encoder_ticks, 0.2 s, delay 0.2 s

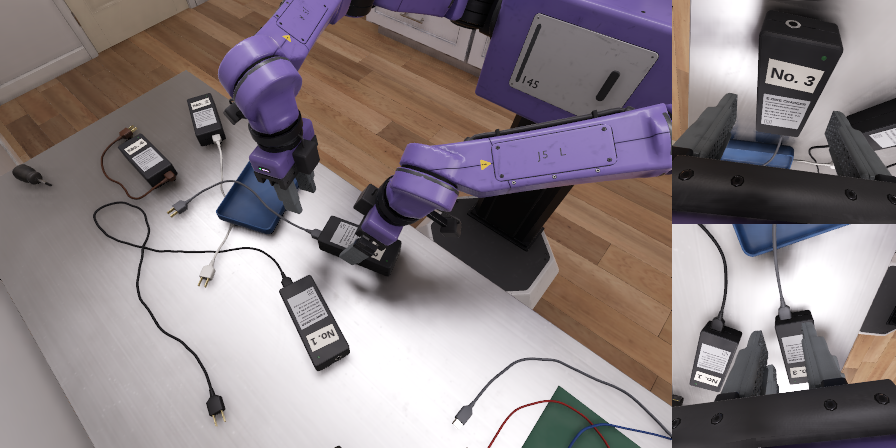R joints 113 26 72 57 78 115 64, 625 -196 127, -2 8 -100, -95 -30 0, 36. L joints 119 0 54 66 -20 -60 -12, 583 -100 60, 12 -40 -91, 95 30 0, 88. Torso joints 635. Camera 826 115 594, -36 -41 -84, -69 72 -6
3328,2347,2870,2700,2931,3354,2773,36,3396,2049,2665,2803,1820,1369,1917,88,635

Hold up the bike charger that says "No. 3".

3328,2347,2870,2700,2931,3354,2773,36,3361,2027,2648,2786,1804,1406,1902,88,635
